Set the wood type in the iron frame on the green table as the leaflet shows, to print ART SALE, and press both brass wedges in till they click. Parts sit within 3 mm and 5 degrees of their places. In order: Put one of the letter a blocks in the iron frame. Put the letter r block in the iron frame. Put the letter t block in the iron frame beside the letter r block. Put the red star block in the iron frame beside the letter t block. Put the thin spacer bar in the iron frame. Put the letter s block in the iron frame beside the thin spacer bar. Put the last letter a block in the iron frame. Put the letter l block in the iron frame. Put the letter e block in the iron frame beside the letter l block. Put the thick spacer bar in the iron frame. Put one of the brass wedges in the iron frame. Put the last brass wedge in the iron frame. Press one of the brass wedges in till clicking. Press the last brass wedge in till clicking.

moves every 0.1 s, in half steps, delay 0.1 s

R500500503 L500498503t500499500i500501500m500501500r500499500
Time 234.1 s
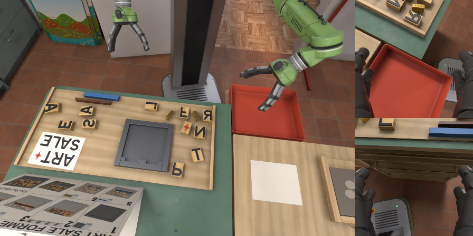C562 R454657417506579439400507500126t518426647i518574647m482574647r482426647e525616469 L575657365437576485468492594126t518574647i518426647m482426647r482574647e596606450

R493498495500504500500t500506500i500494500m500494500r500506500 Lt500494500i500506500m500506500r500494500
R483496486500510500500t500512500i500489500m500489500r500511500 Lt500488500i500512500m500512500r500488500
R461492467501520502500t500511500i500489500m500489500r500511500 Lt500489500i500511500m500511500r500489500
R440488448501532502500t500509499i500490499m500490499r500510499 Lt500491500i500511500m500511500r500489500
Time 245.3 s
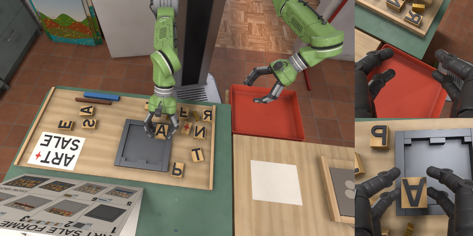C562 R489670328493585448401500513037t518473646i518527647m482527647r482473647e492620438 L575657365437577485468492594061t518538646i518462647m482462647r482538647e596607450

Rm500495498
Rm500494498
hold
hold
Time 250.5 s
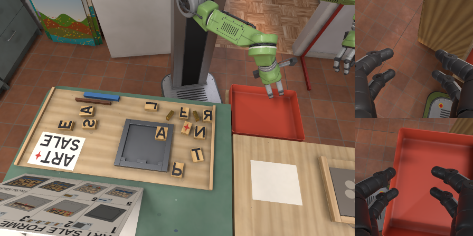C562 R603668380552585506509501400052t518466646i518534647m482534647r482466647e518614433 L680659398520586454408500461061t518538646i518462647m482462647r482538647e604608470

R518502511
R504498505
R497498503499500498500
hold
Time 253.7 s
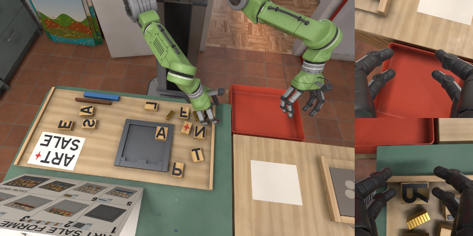C562 R539677352552585495489500401060t518462646i518538647m482537647r482462647e471614424 L612659345506587450401500488061t518538646i518462647m482462647r482538647e561608437

R500506503
hold
hold
R498498501
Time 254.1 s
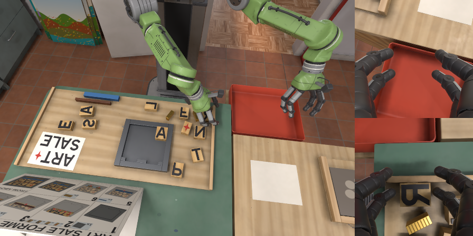C562 R539680352552585494489500401060t518462646i518538647m482538647r482462647e471615424 L613659345506587450401500488061t518538646i518462647m482462647r482538647e561608437

hold
Rt500503500i500497500m500497500r500503500
Rt500505500i500495500m500495500r500505500
Rt500505500i500495500r500505500
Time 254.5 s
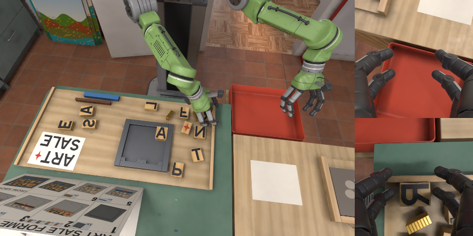C562 R539680352552585494489500401058t518463646i518537647m482537647r482463647e471615424 L613659345506587450401500488061t518538646i518462647m482462647r482538647e561608437

Rt500505500i500495500m500495500r500505500
R497498503t500502500
Rt500506499i500491498m500490498r500509498
Rt500501500i500499500m500498500r500502500
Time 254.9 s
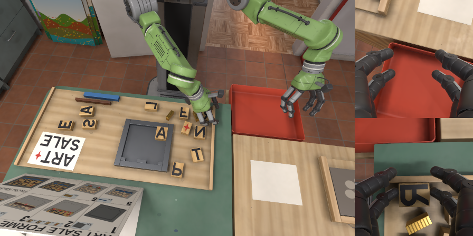C562 R539680352552585494489500401047t518468646i518531647m482532647r482468647e471615424 L613659345506587450401500488061t518538646i518462647m482462647r482538647e561608437

Rt500504499i500495499m500494499r500506499
R498494501t500499501i500503501m500499500r500501500
R498484501
R498472501r500502500
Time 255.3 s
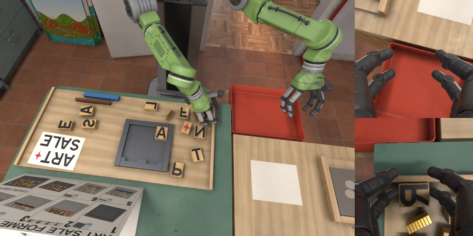C562 R539679352552585494489500401040t518472646i518528646m482531647r482468647e471615424 L613659345506587450401500488061t518538646i518462647m482462647r482538647e561608437

R494458502t500499500
R489450499m500498500
R467454492r500503500
R445462481m500497500
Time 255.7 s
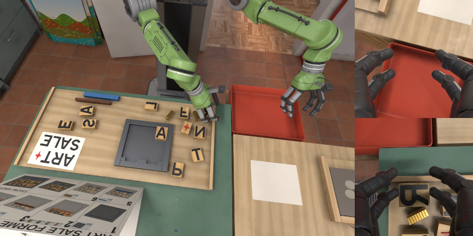C562 R538672352552585494489500401045t518470647i518530647m482532647r482468647e470614425 L613659345506587450401500488061t518538646i518462647m482462647r482538647e561608437

R416470472r500503500
R396472465
R385482461
R384490460500502500500m500496499r500504499
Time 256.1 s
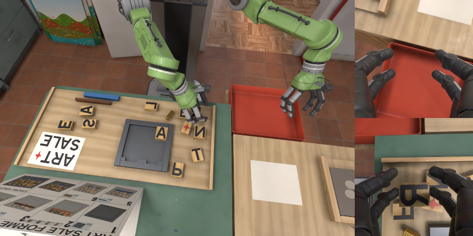C562 R523665346552585494489500401045t518469647i518530647m482532647r482468647e465613424 L613659345506587450401500488061t518538646i518462647m482462647r482538647e561608437

R384502460
R387512463
R392520466
R402524468r500504499
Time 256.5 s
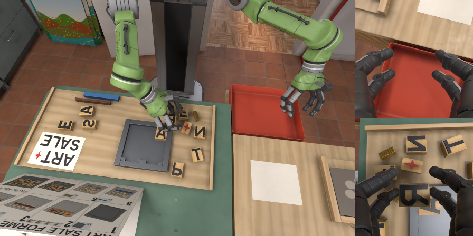C562 R499665338553585494488500401045t518469647i518531647m482531647r482469647e457611419 L613659345506586450401500488061t518538646i518462647m482462647r482538647e561608437

R427520476
R454512486m500495499
R480504496r500505499
R493500501
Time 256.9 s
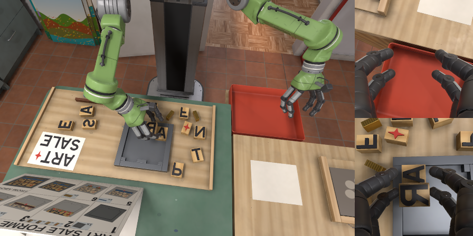C562 R484670332553585494488500401045t518469647i518531647m482532647r482469647e451609413 L612659345506587450401500488061t518538646i518462647m482462647r482538647e561608437

hold
hold
hold
hold
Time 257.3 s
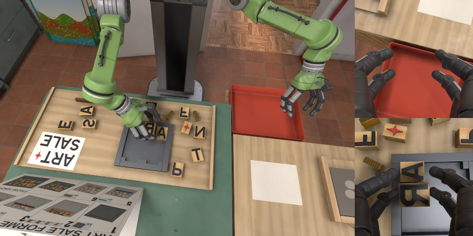C562 R483670332552585494488500401045t518469647i518531647m482531647r482469647e451609413 L613659345506586450401500488061t518538646i518462647m482462647r482538647e561608437

Rm500494499
R497498503
R497498503r500506499
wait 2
R500514500507500502500
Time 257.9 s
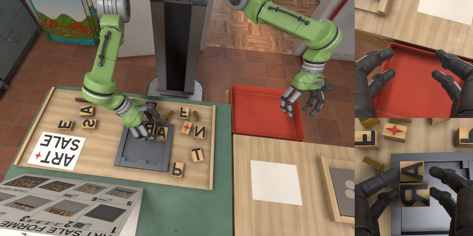C562 R482670332552585494488500401045t518469647i518531647m482531647r482469647e451609413 L613659345506587450401500488061t518538646i518462647m482462647r482538647e561608437

R500530497514502504500
R499534496518502503500
R499530498517500501500m500493499
R503518503510500499500
